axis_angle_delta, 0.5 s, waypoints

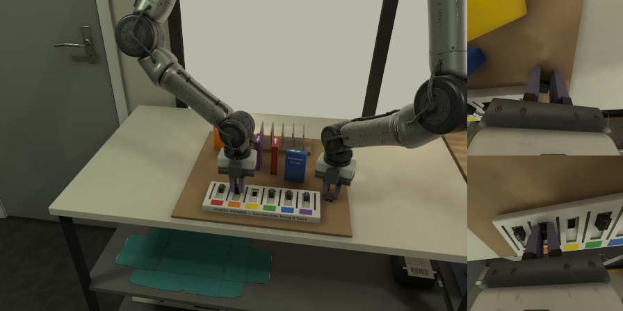R 188 -79 50, 0 0 -100, -42 91 0, 11. L 36 131 23, 0 0 -100, -14 99 0, 20. Base. Camera 888 405 692, -69 -49 -54, -57 82 -1

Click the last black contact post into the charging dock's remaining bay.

right position: -0.1 0.1 -0.2; rotation: -0.94 -0.29 -0.20 0.2; gripper: 0.0
left position: 0.0 0.0 0.0; rotation: -0.92 -0.35 0.17 0.1; gripper: 0.0
base: 0.0 0.0 0.0
